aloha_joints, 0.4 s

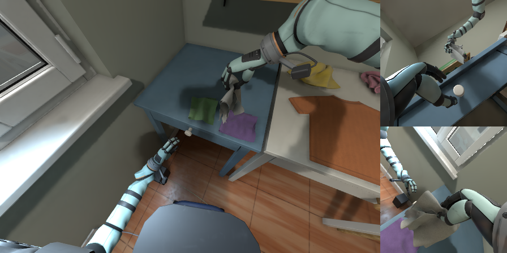R joints 102 62 -67 101 133 -67 -7, 540 -58 922, 1 7 -100, 13 99 7, 0, tips 12 37 102, 18 47 104, 4 48 103. L joints 0 11 -8 91 -41 61 19, 444 130 665, 78 -60 -18, -15 11 -98, 48, tips 12 -9 105, 18 -70 105, 3 -70 106. Torso joints 115. Base. Head 9 41. Camera 233 13 1197, 50 11 -86, 14 -99 -5
[0.000, 0.188, -0.146, 1.596, -0.720, 1.070, 0.328, 0.60, 0.012, -0.009, 0.105, 0.018, -0.070, 0.105, 0.003, -0.070, 0.106, 1.773, 1.089, -1.167, 1.754, 2.313, -1.177, -0.121, 0.00, 0.012, 0.037, 0.102, 0.018, 0.047, 0.104, 0.004, 0.048, 0.103, 0.115, 0.000, 0.000, 0.000, 0.151, 0.720]

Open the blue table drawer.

[-0.032, 0.209, -0.141, 1.798, -0.708, 0.954, 0.415, 0.60, 0.012, -0.008, 0.105, 0.018, -0.069, 0.105, 0.003, -0.069, 0.106, 1.899, 1.142, -1.141, 1.794, 2.375, -1.240, -0.042, 0.00, 0.014, 0.048, 0.097, 0.017, 0.038, 0.101, 0.004, 0.045, 0.102, 0.084, 0.000, 0.000, 0.000, 0.151, 0.720]
